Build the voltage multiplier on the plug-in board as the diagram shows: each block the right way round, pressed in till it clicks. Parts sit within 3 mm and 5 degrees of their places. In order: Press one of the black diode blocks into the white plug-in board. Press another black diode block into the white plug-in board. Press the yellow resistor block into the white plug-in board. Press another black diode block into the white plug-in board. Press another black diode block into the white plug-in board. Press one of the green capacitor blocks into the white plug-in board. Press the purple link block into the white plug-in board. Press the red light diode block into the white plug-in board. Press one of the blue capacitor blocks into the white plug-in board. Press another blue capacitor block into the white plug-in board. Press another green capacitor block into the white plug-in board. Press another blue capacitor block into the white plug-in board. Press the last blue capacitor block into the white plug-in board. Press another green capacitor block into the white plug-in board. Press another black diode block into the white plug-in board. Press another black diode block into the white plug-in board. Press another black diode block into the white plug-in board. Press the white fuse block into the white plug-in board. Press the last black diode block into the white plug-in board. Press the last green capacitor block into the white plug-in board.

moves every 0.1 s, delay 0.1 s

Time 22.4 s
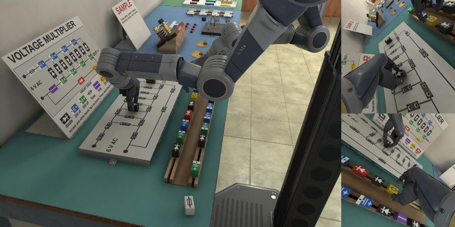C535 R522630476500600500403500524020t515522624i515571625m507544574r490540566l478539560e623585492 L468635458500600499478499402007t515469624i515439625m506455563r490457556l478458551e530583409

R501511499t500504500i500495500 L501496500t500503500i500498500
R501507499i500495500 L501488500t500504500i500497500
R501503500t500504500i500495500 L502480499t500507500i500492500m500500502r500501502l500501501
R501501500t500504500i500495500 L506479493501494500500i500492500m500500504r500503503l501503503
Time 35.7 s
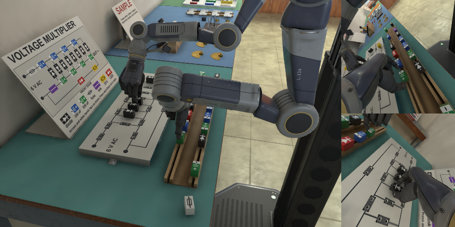C535 R470635468499600498475498403007t515531624i515561625m506545563r490542556l479541551e548582483 L508629417499600500476500403029t515484624i515423625m507456574r490459566l479461559e572593387

Rt500498500i500501500 L500516501
R501497500t500497500i500503500 L502510500t500496500i500504500
R501489500t500497500i500504500 L502505500501500500500i500504500
R502480501t500493500i499509500m500500502r500499502l500499501 Lt500497500i500504500
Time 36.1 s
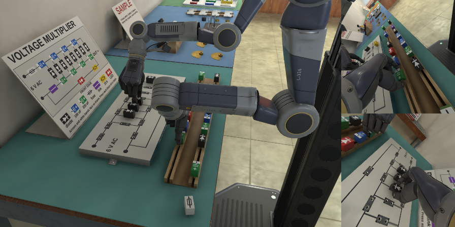C535 R470634468499600498475498403011t515528624i515563626m506545563r490542556l479541551e548582483 L508636417500600500476500403021t515478624i515428625m507456574r490459566l479461559e572593386

R509479502500504499500m500497504r500497503l500498505 Lt501500500i500501500
R518482504501510499500i500506500m500499507r500499506 L501498500t501495499i501505499m500500499r500500499
R531488507501519499500m500500506 L501488500t501489498i502510498m500500497r500500497l501500497
R542494510501526499500m500500506r500500503 L501477500500499500500t501487497i502513497
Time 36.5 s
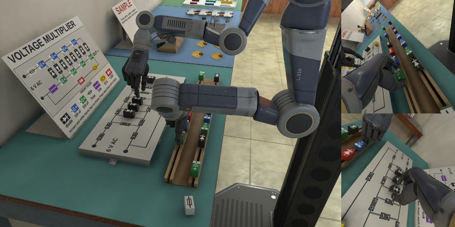C535 R475626469499600499464499407020t515522624i515572626m506543568r490540561l478539555e553584482 L508635417501600501476501403019t515478624i515430625m507456574r490459565l479461559e572593386

R548498513501529500500m500500502r500500502l501500502 L499473502500493500500m500500497r500500497
R551500514501531500500m500500502r500500502 L496474504500486500500t500487497i501513497m500500497r500500497l501500497
R552500514500532499500m500500502r500500502 L492480506499475500500m500500497
R552500514500532500500r500500502l500500502 L488488508499466500500m500500497r500500497
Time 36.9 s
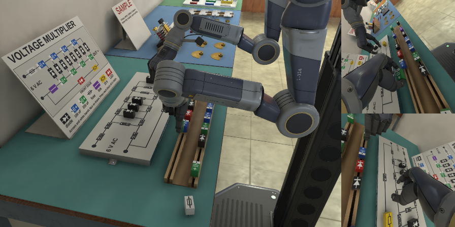C535 R497625475500600501427500432021t515522624i515572626m506543572r490540564l479539557e583594486 L506624418500600501492501400018t515476624i516430625m507456570r490460561l479461555e572594386

R551500514500532500500m500500502r500500502 L486494510500460500500m500500497r500500497l500500498
R551501514500532500500l500500502 L486498511501457501500
R551503514500532500500 L486500511500456501500t501487498m500500497r500499498l500499498
R551505513499532499500 L485500510500456501500
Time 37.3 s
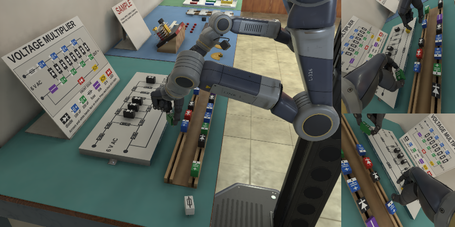C535 R519625481500600501403500475021t515522624i515572626m507543574r490540566l478539559e616588500 L500622423501600500551500414018t515476624i515430625m507456567r491460558l479461553e581592382

R546507511499529499500 L485500510500457501500m500500497r499499498l500499499
R539508509500525500500 L486500510500458500500
R529508507500519500500e529476487 L485500511500458501500
R519506504500512500500 L485500511500457501500t502487497m500499499r500498499l500499499
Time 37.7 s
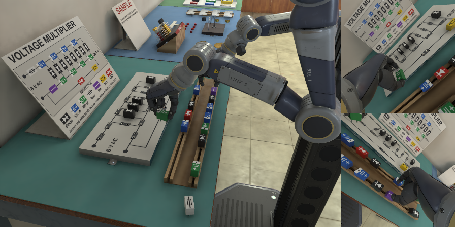C535 R538628485500600500401500516021t515522624i515572626m507543574r490540566l478539560e639574500 L494622427501600500593499463018t515476624i515430625m507456564r490459557l479460552e583591379

R510504503500506500500 L484500511500456501500
L484500511500455500500
R500500500 L484499511500456500500
L484499510499456500500
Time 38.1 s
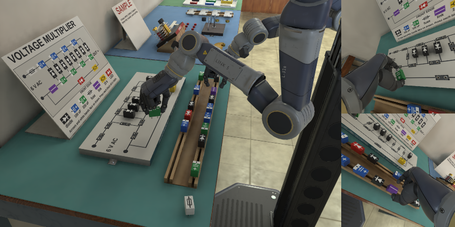C535 R542629486500600500403500524021t515522624i515572626m507543574r490540566l478539560e644569497 L487622432500600501596500529018t515476624i515430625m507455563r490457556l478459551e568594384

L485499510500456500500e454494539
L485500511500456500500
L487505510500460500500
L488511508500465500500
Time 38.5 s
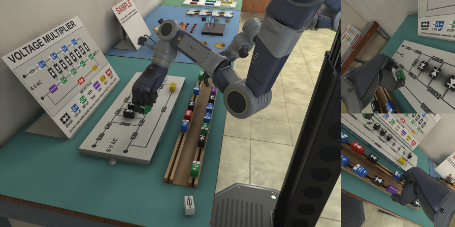C535 R542629486500600500403500524021t515522624i515572626m507543574r490540566l478539560e644569497 L480622437499600500557501582018t515476624i515430625m507455563r490457556l478459551e548591401

L492515505500474500500
L496515503500483500500
L498512500501491500500
L499508500
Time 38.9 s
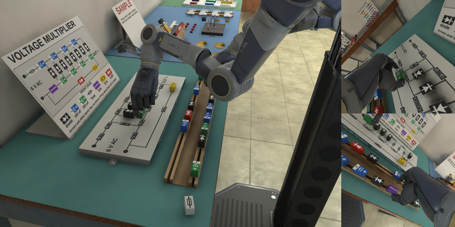C535 R542629486500600500403500524021t515522624i515572626m507543574r490540566l478539560e644569497 L476628439500600499525501597018t515476624i515430625m507455563r490457556l478459551e539586412

hold
hold
hold
L501500499
L501500498501500499500
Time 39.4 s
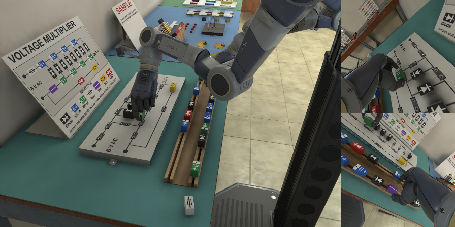C535 R542629486500600500403500524021t515522624i515572626m507543574r490540566l478539560e644569497 L476630440500600500524500597018t515476624i515430625m507455563r490457556l478459551e539585412

L501501498
L501504499
L501505499
L501505499
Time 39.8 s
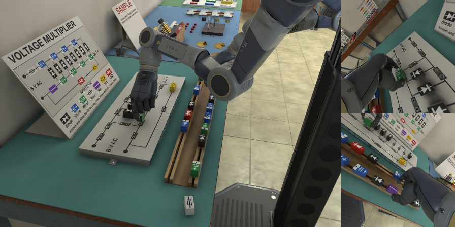C535 R542629486500600500403500524021t515522624i515572626m507543574r490540566l478539560e644569497 L476631439501600500524499597018t515476624i515430625m507455563r490457556l478459551e539586412

L501505499
L501505499
L501505500
L501505500
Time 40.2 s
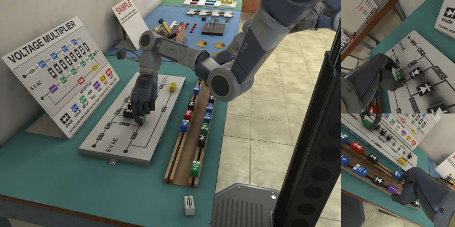C535 R542629486500600500403500524021t515522624i515572626m507543574r490540566l478539560e644569497 L476633439501600500524499597018t515476624i515430625m507455563r490457556l478459551e539586412

hold
L501502499
hold
hold
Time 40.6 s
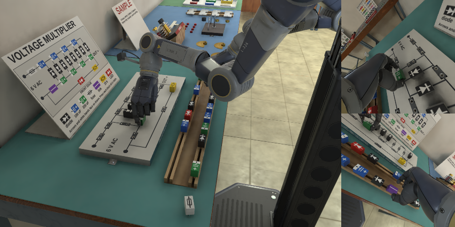C535 R542629486500600500403500524021t515522624i515572626m507543574r490540566l478539560e644569497 L476635439500600500524500597018t515476624i515430625m507455563r490457556l478459551e539586412

R500507500t500505500i500494500 L500500499t500493499i501507499
R500513500 Lt500499500i500501500
R500513499500500499500i500493499 L501499499t500501500i500499500
R501511499t500504500i500493499 L501497499t500502500i500497500
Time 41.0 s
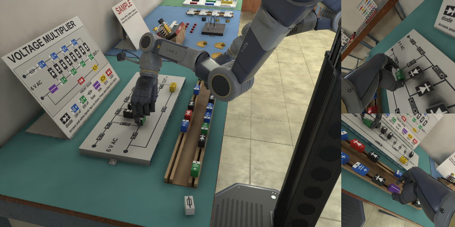C535 R542633487500600500403500524015t515526624i515567626m507543574r490540566l478539560e644570496 L476635439501600500524499597020t515477625i515430625m507455563r490457556l478459551e539586412

R501508499t500504500i500494500 L501489499t500503500i500496500
R501504500t500504500 L501480498500501500500t500506500i500494500m500501502r500501502l500501501
Rt500504500i500496500 L502479491500505500500i500496500m500501506r500502504l500501503
R501500499t500502499 L504481480500510500500r500501503l501502507
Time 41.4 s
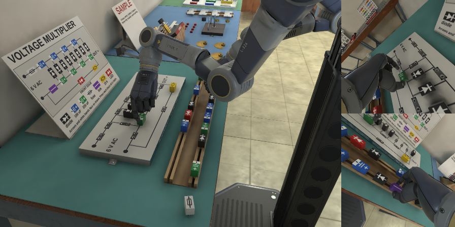C535 R542636487501600500403501524009t515529624i515562626m507543574r490540566l478539560e643571496 L476629439501600501526499597026t515482625i515424625m507456564r490458557l478459551e539586411

Rt500507498i501492497m500500498r500500498l500500498 L506483466500518500500t500501500m500500506r500501506
R501498499t501512496i502487495m500500497r500500497l501500497 L508484454500525501500m500500506r500501505l500500503
R501489499t501513496i502487495m500500497 L510487445500530501500r500501505l500500502
R500478498t501514496m500500497r500500497l501501497 L511490442500532500500r500500502l500500502
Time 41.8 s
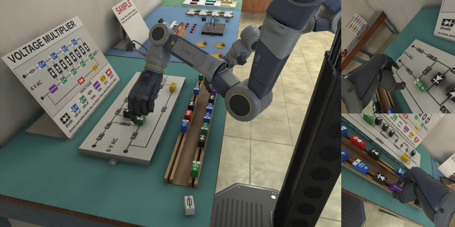C535 R542635486501600500403501524007t515530624i516560625m507543572r490540564l479539557e643571496 L479622422500600501554499584029t515484625i515423625m507456572r490460563l479461557e549592399

R495473493m500500497r500500497 L511491442500532500500m500500501r500500502
R487474487m500500497l501500498 L511491443499532501500
R477481479m500500497r500500497l500500498 L510492444499531501500
R470488472 L509492446500530501500
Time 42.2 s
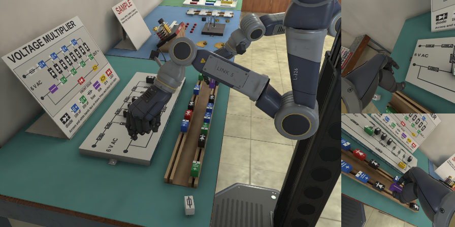C535 R538624482500600500403500524007t515530624i516560625m507543569r490540561l479540555e641573496 L483618396501600501587499549029t515484625i515423625m507456574r490460566l479461559e573593384

R466494468m500500497r500501497l500500498 L509493448500528501500m500500501
R464498467 L509494450499527500500
R463500466m500500497r500501498l500501498 L508493452499527500500
R461500464 L508493454499527501500
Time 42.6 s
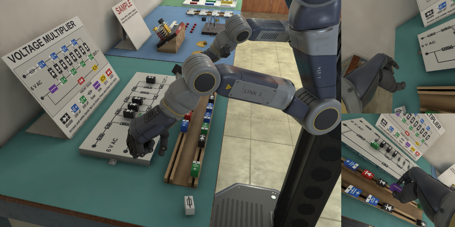C535 R522622468501600500403501524007t515530624i516560625m507543566r490541558l479540553e620587493 L487615373501600500600499508029t515484625i515423625m507457574r490460566l479461559e584591387

R459499461 L507493461500523501500
R458499460i502488496m500501498r500501499l500501499 L505492473500517501500
R458499461 L503494485500510500500
R459499461 L503497494500504500500
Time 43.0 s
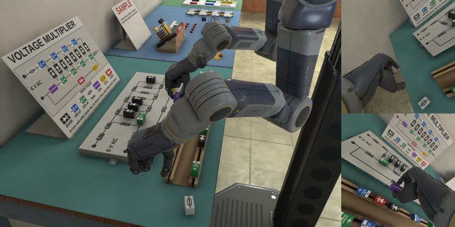C535 R503622451501600501403501524007t515530624i516560625m507544563r490542556l478541551e590594493 L489612358499600500598501478029t515484625i515423625m507456574r490460566l479461559e569594391

R460498461r499502499
R460498461
R461501463
R464508466
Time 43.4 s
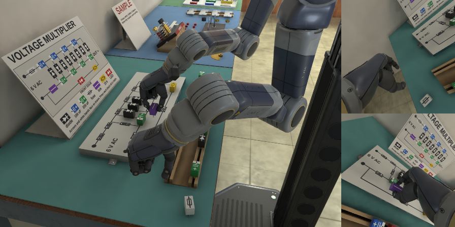C535 R484622434501600501403501524007t515530624i516560625m507545563r490543556l478542551e563589487 L490611357499600501597501476029t515484625i515423625m507456574r490460566l479461559e567594391

R471513472
R480515481 L501499501
R489514490
R497510496
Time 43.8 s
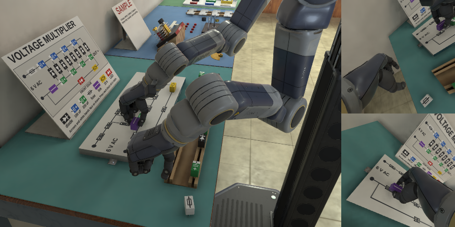C535 R472628423501600501403501524007t515530624i516560625m507545563r490543556l478542551e549581478 L489611357500600500597501476029t515484625i515423625m507456574r490460566l479461559e567594391

R501506500
hold
hold
hold
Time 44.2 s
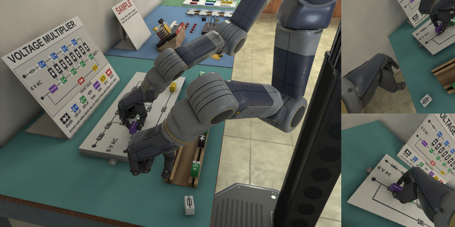C535 R472630422501600500403501524007t515530624i516560625m507545563r490543556l478542551e549581477 L489611357500600500597501476029t515484625i515423625m507456574r490460566l479461559e567594391

hold
hold
R502499501
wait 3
R500499501500501500500
R500500502501502501500
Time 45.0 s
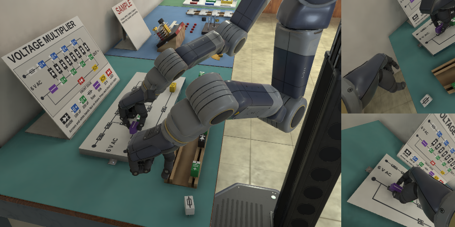C535 R472630422501600500403501524007t515530624i516560625m507545563r490543556l478542551e549581477 L489611357500600501597501476029t515484625i515423625m507456574r490460566l479461559e567594391

R500502502501502501500
R501504501500501500500t502513496
R501504501
R501504501
